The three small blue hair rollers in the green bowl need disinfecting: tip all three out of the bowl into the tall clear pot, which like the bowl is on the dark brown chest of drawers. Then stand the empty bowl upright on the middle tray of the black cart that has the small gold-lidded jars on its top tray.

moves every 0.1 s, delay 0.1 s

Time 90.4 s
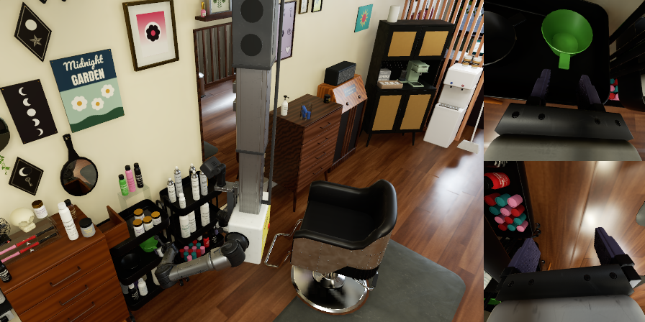C533 R469928665500600500589500454094e518865728 L366918624439556557568500573046e405857526

L527491474507500507500
L531493470504500505500
L533495469502500503500
L530496471
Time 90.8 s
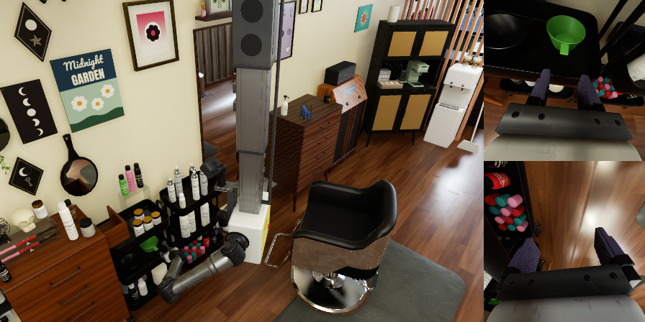C533 R469928665500600500589500454094e518865728 L379913612434544561568500573046e411864509

L525497476501500501500
R500500501 L518498484
L512499490
L506500495
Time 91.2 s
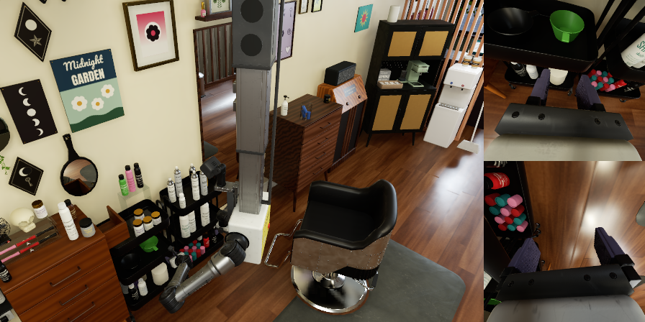C533 R469928665500600500589500454094e518865728 L389912603434543561568500573046e416866498

hold
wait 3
L500500501
hold
hold
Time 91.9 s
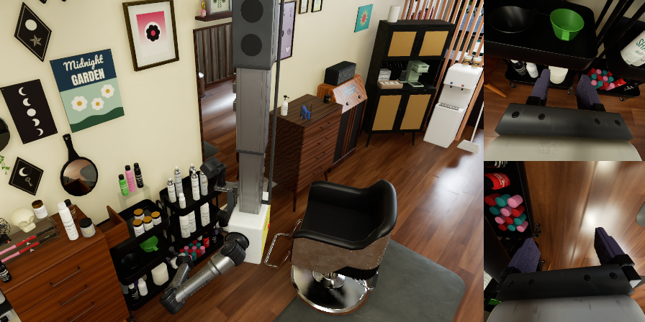C533 R469928665500600500589500454094e518865728 L390912602434543561568500573046e417866497

hold
hold
hold
hold
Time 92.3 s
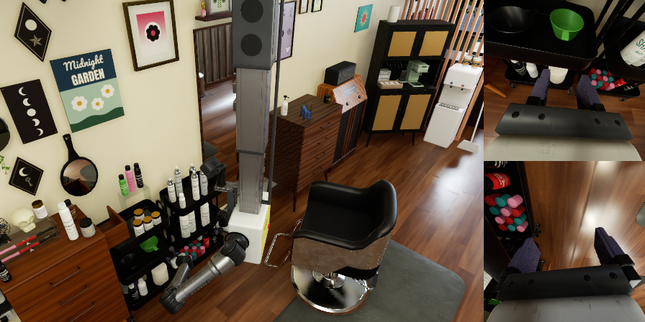C533 R469928665500600500589500454094e518865728 L389912602434543561568500573046e417866497

hold
hold
hold
hold
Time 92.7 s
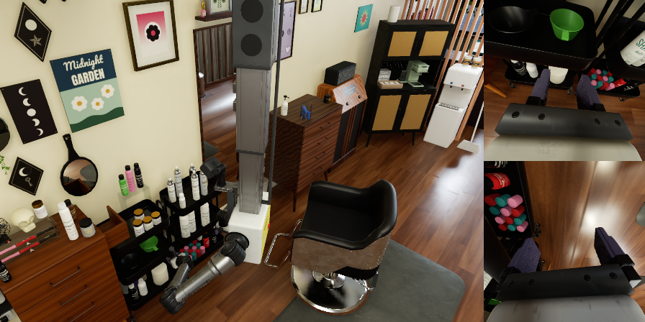C533 R469928665500600500589500454094e518865728 L389912602434543561568500573046e416866497

done
